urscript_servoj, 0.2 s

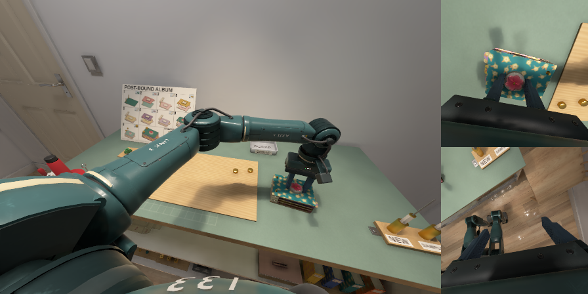R joints 15 126 0 120 128 -86 24, 304 -372 251, 0 0 -100, 0 -100 0, 110. L joints 88 5 -92 68 -91 88 -107, 512 -25 55, -1 0 -100, -16 99 0, 40. Torso joints 312. Base. Head 29 36. Camera 106 43 455, 71 39 -59, 49 -87 0
servoj([0.2576, 2.2028, -0.0075, 2.0983, 2.2404, -1.4980, 0.4152]) # right
rq_move(0) # right
servoj([1.5393, 0.0796, -1.6009, 1.1810, -1.5822, 1.5317, -1.8762]) # left
rq_move(162) # left
set_torso([0.312])
set_base([0.000, 0.000, 0.0000])
set_head([0.5074, 0.6287])

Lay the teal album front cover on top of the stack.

servoj([0.2559, 2.2032, -0.0068, 2.0976, 2.2404, -1.4977, 0.4150]) # right
servoj([1.5343, 0.0793, -1.6039, 1.1799, -1.5861, 1.5261, -1.8768]) # left
rq_move(184) # left
set_base([0.000, 0.000, 0.0001])
